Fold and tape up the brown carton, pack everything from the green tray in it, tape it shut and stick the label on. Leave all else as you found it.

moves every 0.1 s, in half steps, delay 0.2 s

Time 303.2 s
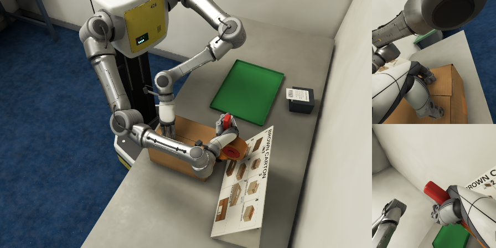C553 R539723431497495600598481502000t523567616i521543572m505540572r489537567e442727425 L479764441500600499489501599070t512492634i525406635m506406635r489406631e550683505

R484498510498500501500e482504496
hold
hold
Lm500496501
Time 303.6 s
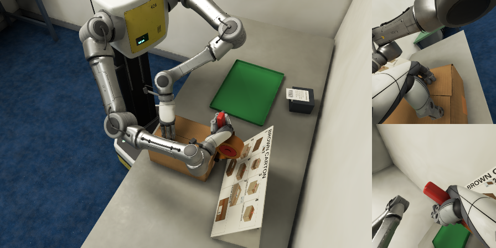C553 R535723433496497600597478503000t523567616i521543572m505541572r489538567e436729424 L479764441500600499489501599070t512492634i525406635m506406635r489406631e550683506

R499494503
R497478503
R495458504499502504500
R496450506 Lm500497502
R494450506 Lt500498500
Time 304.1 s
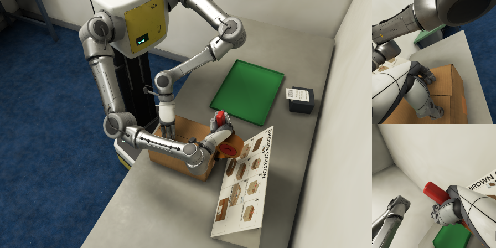C553 R535722433496497600597477503000t523567616i521543572m505541572r489538567e436729424 L479764441500600499489501599070t512492634i525406635m506406635r489406631e550683505

R484458510501502502500
R474468516499502496500
R464478519496502495500
R457486522496502495500
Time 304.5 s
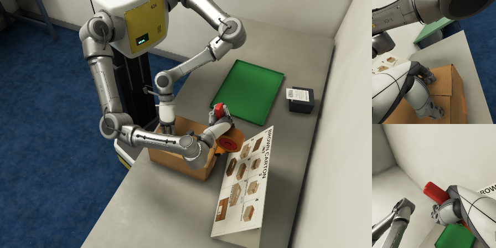C553 R533712434497499600597475503000t523567616i521543572m505541572r489538567e433727422 L479764441500600499489501599070t512492634i525406635m506406635r489406631e550683505

R456496524497502497500e453512500
R457502522499500498500e454512501
R457508522503500501500e453516504
R456510520503502501500e451518507
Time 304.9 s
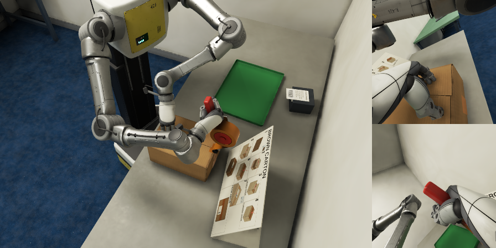C553 R523709439497505600593465505000t523567616i521543572m505541572r489538567e425730422 L479764441500600499489501599070t512492634i525406635m506406635r489406631e550683506

R458512519502502499500e455518510
R458512519502500499500e455518512 Lm501498502
R459512521502500499500e457518511
R459510521504500499500e456518513
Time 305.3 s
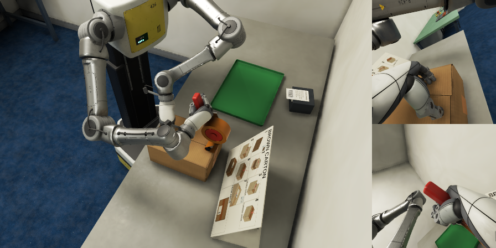C553 R515710443498507600592461505000t523567616i521543572m505541572r489538567e415733423 L479764441500600499490501599070t512492634i525406635m506405635r489406631e550683506

R456510520504500499500e457518515 Lt500498501m500498502
R456510520504500499500e457516515 L505514509
R458510519504500499500e459516515 L516490520503502501500m500498502
R462510520504500499500e461514516 L532468535503504501500
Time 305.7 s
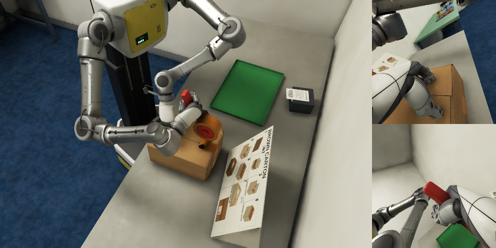C553 R504711448498511599590457507000t523567616i521543572m505541572r489538567e405736425 L479764441500600499489501599070t512492634i525406635m507405636r489406631e550683506

R477506514e477508512 L548468553501506502500t500501499m500502499
R493504509e492506507 L556486569500508500500t500502499m500502498
Re499504504 L560498574502510499500m500502498
L558502569502510499500
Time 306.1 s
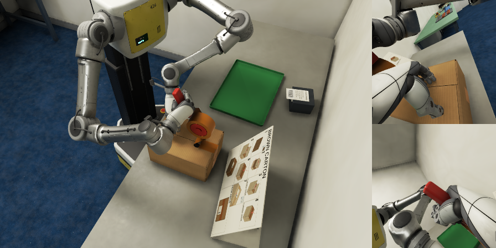C553 R498712450498513599588453507000t523567616i521543572m505541572r489538567e398738427 L485760447500600499492501600069t512490634i525406635m507404637r489406631e558678511

L544512552e544504552
R493506505 L530524536502504499500e527514535
R469510515504500499500 L516530520e513522519
R445514526502500495500 L505530507e505522507
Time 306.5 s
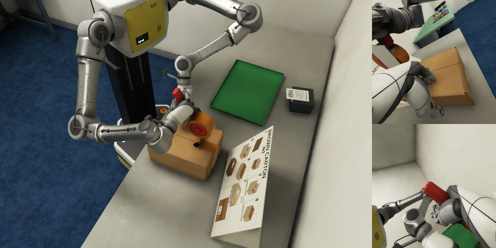C553 R498712451498512599588454507000t523567616i521543572m505541572r489538567e398737427 L497761462500600499498501600070t512492634i525406635m507406635r489406631e570678524

R435516532502500495500 L499518503e497514499
R433516532502500495500 Le497508497
R434518530502498495500 Lm500499501
R436518529502498495500 L501516502504500501500i501500501
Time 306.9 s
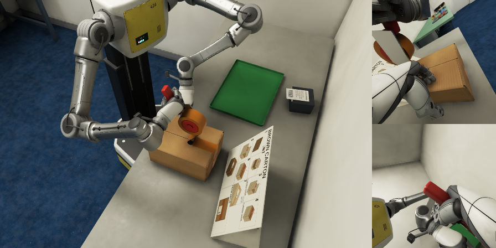C553 R486714456499516599585448509000t523567616i521543572m505541572r489538567e389740431 L498764463500600498499502600070t512492634i524406635m506407634r489406631e572681527

R434516530502498495500 Lm500499502
R433516532502500495500e437506537
R435516532502500495500e437504539
R434516530503498497500e443502542
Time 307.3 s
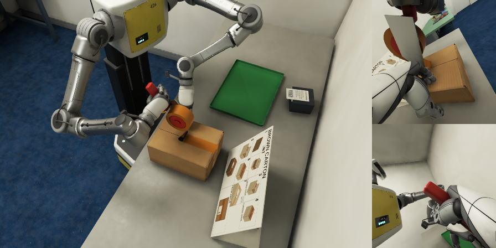C553 R472717462500520598580442511000t523567616i521543572m505541572r489538567e376742438 L499764463500600497499503600069t512492634i524407635m506407635r489406631e572682528

R434516530503498497500e441502544
R435514532502498495500e442500546 Lm500497502
R433514532502498495500e443498550 Li502498500
R432514530502498495500e444494552
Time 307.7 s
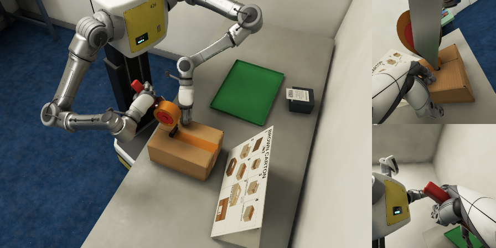C553 R458720469502523597576436513000t523567616i521543572m505541572r489538567e363742447 L499764463500600497499503600068t512492634i524407635m506408635r489406631e572682528

R433514532501498496500e446492551 Lm500496502
R437516531501498496500e450492550 Li501498500
R449516524500498494500e462494541 Lm500495502
R459516517500498494500
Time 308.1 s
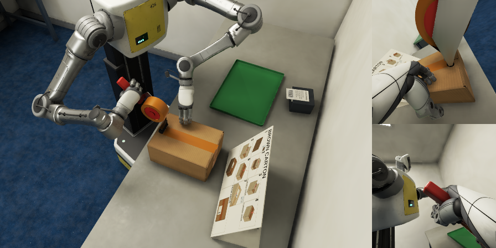C553 R443723476504525597571431515000t523567616i521543572m505541572r489538567e350741458 L498764463500600497499503600069t512492634i525407635m506408635r489406631e572682527

R465516515500498494500
R467516514500498494500
R469520513497498492500 Lm501495502
R472522512495500491500 Lm501494502
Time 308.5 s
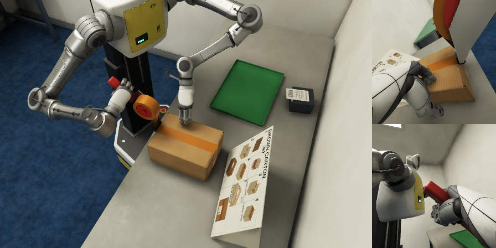C553 R434727480505527596566427517000t523567616i521543572m505541572r489538567e343740466 L498764463500600497499503600069t512492634i525406635m506407635r489406631e572682527

R477526512493500487500 Li500498500
R482530510493498486500
R487534507491498486500
R493534505491498486500 Lm500493502
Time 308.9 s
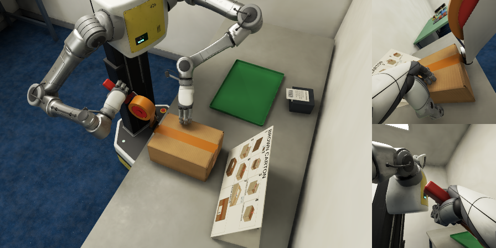C553 R428732482507528596561423518000t523567616i521543572m505541572r489538567e340741474 L499764463500600497499503600069t512492634i525406635m507407635r489406631e572682527

R508526497492498488500
R522516490492500490500 Li499498501m500493503
R518506491
hold
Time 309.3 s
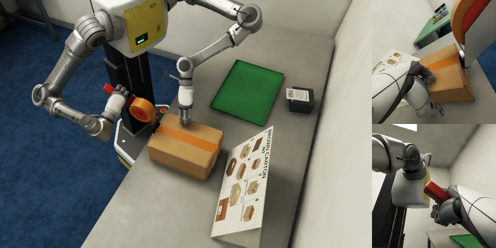C553 R428739482509531595555419521000t523567616i521543572m505541572r489537567e342745477 L498764463500600497499503600069t512492634i525406635m506407635r489406631e572682527

R506498500 Li500500499m502494502
Li500501499
R506500498 Lm502495502
R504510499
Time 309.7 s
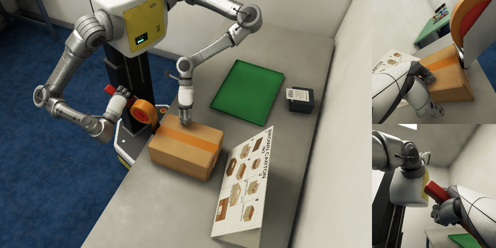C553 R429740482510532594555419521000t523567616i521543572m505540572r489537567e344746476 L499764463501600497499503600071t512492634i524405636m506405635r489406631e572682527

R504522499499498496500 Li501501500
R506526498
R509520497497496499500
R521496493500498506500
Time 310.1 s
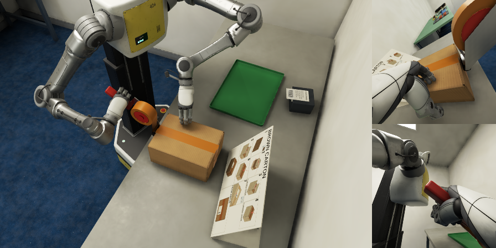C553 R429743481510531595556420520000t523567616i521543572m505540572r489537567e344747477 L499764463501600497499503600070t512492634i525406635m506405635r489406631e572682527

R533470486505498513500
R540456482507498519500
R542454481507498521500 Lm502496502
R541456483507498519500
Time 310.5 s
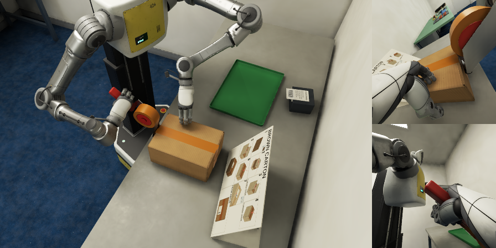C553 R434741479506527596564425517000t523567616i521543572m505540572r489537567e346747474 L499764463501600497499503600070t512492634i525406635m506406635r489406631e572682527

R537458485505500515500 Li499500500m502496503
R524472489503500508500
hold
hold
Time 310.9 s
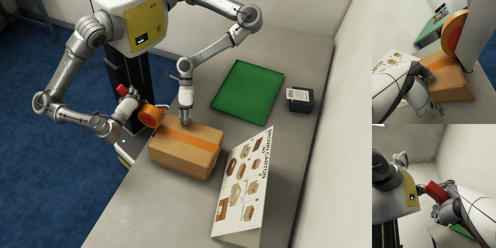C553 R441733476501520598577437512000t523567616i521543572m505540572r489537567e348744465 L499764463501600497499503600070t512492634i525406635m507406635r489406631e572682527

R503496501
R499494503 Lt500497500i500502500m501500501r500502500
R484490510 Lt501494500i500506500m500505500r500505500
R467490520493498492500 L501510508t501491500i500509500m500509500r500508500
R454504538485494493500 L513480519t502490500i501511500m500512500r500510500
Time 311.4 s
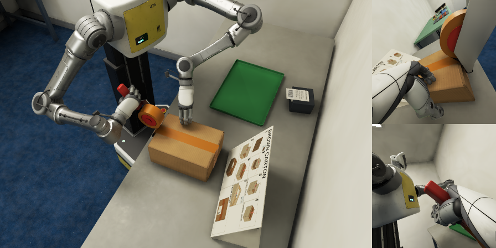C553 R441732476501519598577438511000t523567616i521543572m505540572r489537567e348743464 L499764463501600497499504600069t512491634i524407635m507406635r489407631e572682527

R448526552477490495500 L534450530t501491500i500512500r500505500
R450552556469486496500e471482525 L565450534t500497500i500504500m500504500r500505500e538434559
R453576548463484496500e479486520 L592472533t500498500i500503500m500504500r500504500e545448580
R454588525458482496500 L607492526t500502500i500501500m500500501e545466590
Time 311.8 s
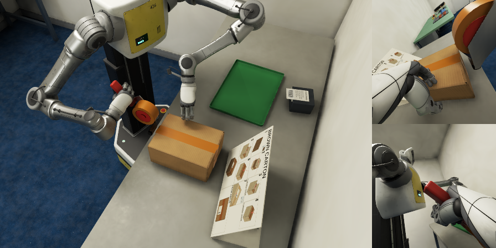C553 R433733481499525597575436517000t523567616i521543572m505541572r489537567e340739470 L501761465500600499499501600049t513481634i525417635m507416635r489416631e575677531

R450592503454480497500 L610502518t500491499i500506500m500503500e534478585
R447582476453480498500 L608510517t500500501i500501500m500501500e527480577
R444570454453480498500e484454461 L605512516t500498500i500501500m500502500
R447556440450480496500e479428435 L605516516t500502500i500498500
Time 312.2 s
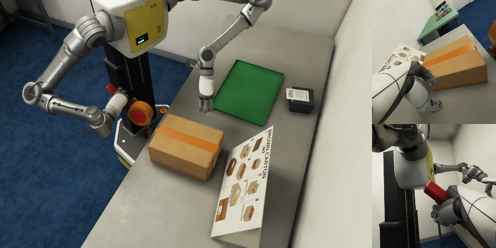C553 R421754488487552585570445545000t523567616i521543572m505541572r489537567e336737474 L524757471500600500500500600041t514478634i525422635m507419636r489421631e585668550

R450548431450478496500e484430438 L607520515
R456540424452478496500e490446455 L608524517t500501500
R460534423452480496500e494442458 L606528518
R466532421452480496500e496448463 L603532521497496499500
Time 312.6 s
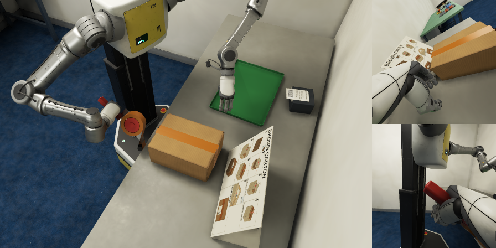C553 R409769475477576561561463570000t523567616i521543572m505541572r489537567e333725464 L547760474500600500500500600039t514477634i525422635m507421635r489421631e588665565

R470530415452480496500 L600536524495490498500
R477528411452480496500 L596536525489480493500
R485528410452480496500 L591534529481470490500
R496530406454480495500 L588530533479464488500
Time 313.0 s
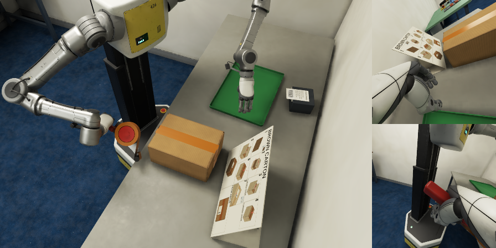C553 R401777458471590533551485585000t523567616i521543572m505541572r489537567e332715456 L568766477500600499498501600040t514477634i525421635m507421635r489421631e590669575

R508530402454480495500 L583522532478462486500
R522532401456482494500 L580510527478462486500
R534536403458484496500 L576500524476464487500e486562550
R541542411464486496500 L574492523476464487500e486548539
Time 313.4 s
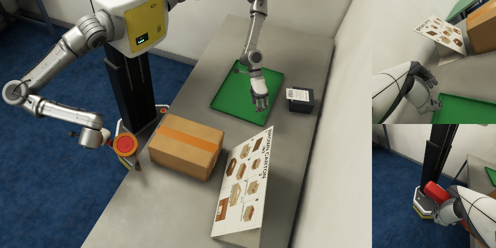C553 R398785435470595498537514592000t523567616i521543572m505541572r489538567e335715452 L588773483509599488476514596040t514477634i525421635m507421635r489421631e590687592

R544546421470488494500 L573486521478462486500
R537546442481492494500 L572482519478462486500
R529548462490496495500 L574480518476462487500
R521542480e530538500 L579478519476462487500e491536503
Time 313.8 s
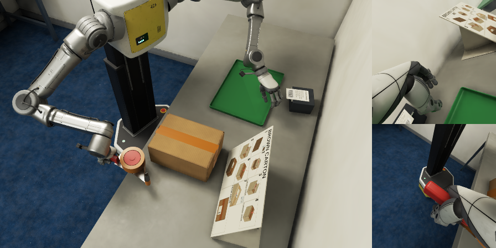C553 R407795411472590467525540588000t523567616i521543572m505541572r489538567e344723446 L608773488524594476451533580040t514477634i525421635m507421635r489421631e587697601

R512536492 L583480517478464486500e492532494
R504530501 L587492518478464486500e490542484
R501524504 L584504517480466486500e489546476
L553506511486478490500
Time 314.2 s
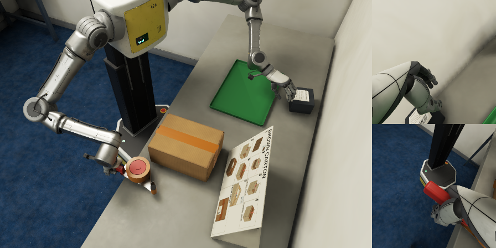C553 R411804404473589463524543587000t523567616i521543572m505541572r489538567e351730444 L624769491538588471436548561040t514477634i525421635m507421635r489421631e585704603

R499504503 L516500503
R499500503
hold
hold
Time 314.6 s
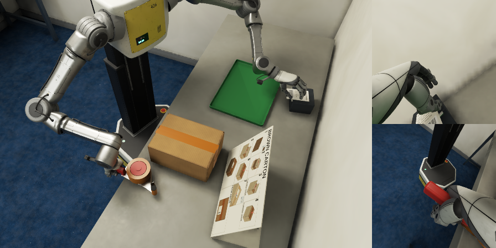C553 R411809404475589462525544586000t523567616i521543572m505541572r489537567e351732446 L639769494550581470430559541040t514477634i525421635m507421635r489421631e583710601

hold
L500498500
L497498499
hold
hold
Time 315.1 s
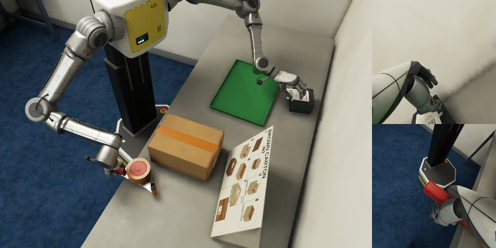C553 R411809404475589462525544586000t523567616i521543572m505541572r489537567e351732446 L639769494550581470431559541040t514477634i525421635m507421635r489421631e583711600

hold
R498500501503500501500t505522482i501502500m501503498r501504496
Rt500502505i502508525m501505510r500503503
Rt491458522i505542550m500523537r499510529
Rt484407507i506585544m500560549r497543552
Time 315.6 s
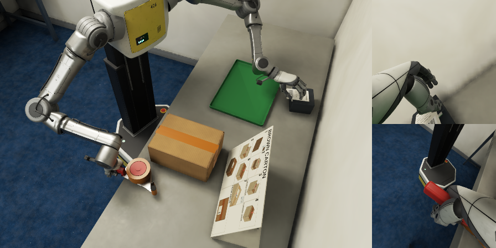C553 R411809404475589462525544586000t523568616i522543573m505541572r489538567e351732446 L639769494550581470431559541040t514477634i525421635m507421635r489421631e583711600

Rt486410491i505583518m501592527r498592539
Rt492438478i498550491m501576501r501593508
Ri497522488m501538489
Rt499485488m500513493
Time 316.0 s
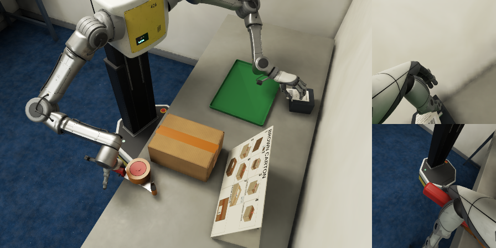C553 R411809404475589463525543587104t507479628i528628620m506619622r487607623e351732446 L639769494550581470431559541040t514477634i525421635m507421635r489421631e583711600

Rr500505497
hold
hold
R510458518t500502502i500497504m500497504r500497503
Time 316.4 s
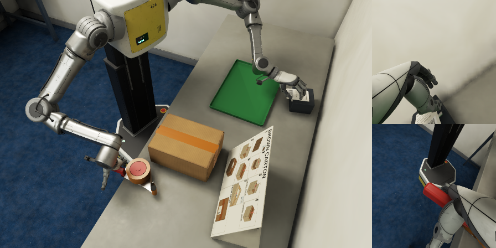C553 R411809404475589463525543587104t506461615i525642611m506643612r489643608e352732446 L639769494550581469431559541040t514477634i525421635m507421635r489421631e583711600

R520418533t501506504i500493507m500493507r500493507
R520400533t501508508i500490509m500490509r500490509
R516396526502500499500t501511509i500489509m500489509r500489509
R510394522509496497500i500497503m500498502r500494505e491460480
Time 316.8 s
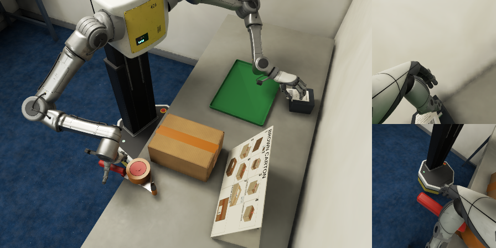C553 R414798409475589463525543587104t506465618i525637617m506638617r489638613e350728445 L639769493550581470431559541040t514477634i525421635m507421635r489421631e583711600

R506400523514492493500t499509504i500495503m500497501r500495504e486440473
R510424545524488489500t500497498i500499501m500499501r500499501e484434474
R514454569531482485500t500499500i500496504m500496504r500498502e490460489
R520472580534480484500t500499500m500496503e497494499
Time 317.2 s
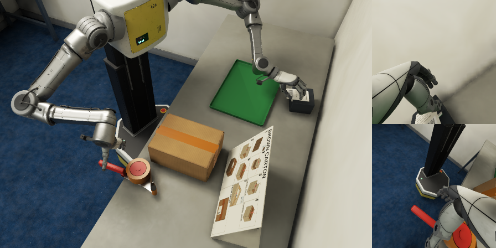C553 R417776414480593468522536591104t507476626i525629623m506631622r489629621e346717440 L639770494550581470431559541040t514477634i525421635m507421635r489421631e583711600

R524486579536482483500t500502501m500497502e507516502
R526520567533482484500t500504501i500497501e515540507
R525550553527486486500t499515506i500490503m500494502
R515540531516492492500t500500499i500500499m500500501
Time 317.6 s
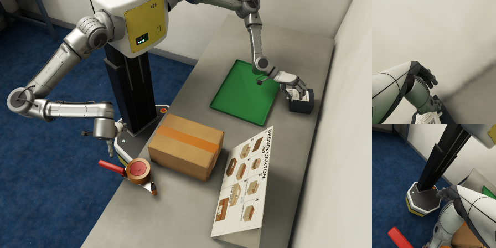C553 R422772431495599490512510599104t507475626i525627626m506627626r489628622e344714440 L639769494550581469431559541040t514477634i525421635m507421635r489421631e583711600

R504512511t500496498
hold
hold
Ri500501500
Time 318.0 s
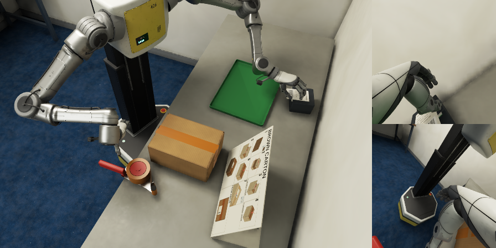C553 R425779437500600500506500600104t507477627i525625626m506626627r489628623e347721441 L639769493550581470431559541040t514477634i525421635m507421635r489421631e583711600

hold
R496498501
hold
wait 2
R498500501 B500497504
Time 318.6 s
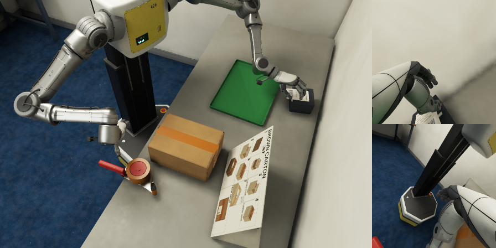C553 R425779437500600500507500600104t507476626i525627626m506627627r489628623e347720442 L639769494550581470431559541040t514477634i525421635m507421635r489421631e583711600

B501487516
B503472533
B504459548
B505451559
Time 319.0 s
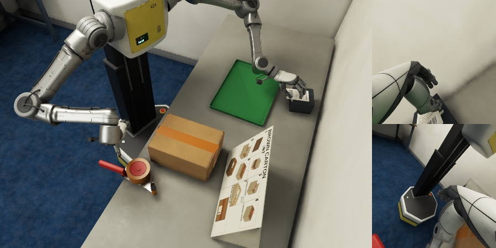C553 R426779436500600500505500600104t507476626i525627626m506627627r489628623e348721438 L639770497551581470430559540040t514477634i525421635m507421635r489421631e581711601

B506447564
B507446565
B506450561
B505459551
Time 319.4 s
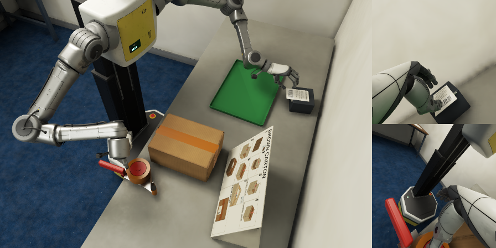C553 R434779418500600500488500599104t507476626i525627626m506627627r489628623e357720408 L633769514555581480424559528040t514477634i525421635m507421635r489421631e559711609

B503471536
B502484518
hold
hold
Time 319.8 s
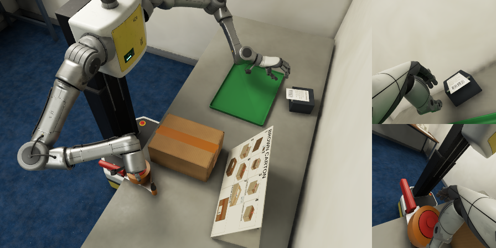C553 R444779405500600500473500596104t507476626i525627626m506627627r489628623e370721383 L628769529558581488421559516040t514477634i525421635m507421635r489421631e539711612

hold
hold
hold
hold
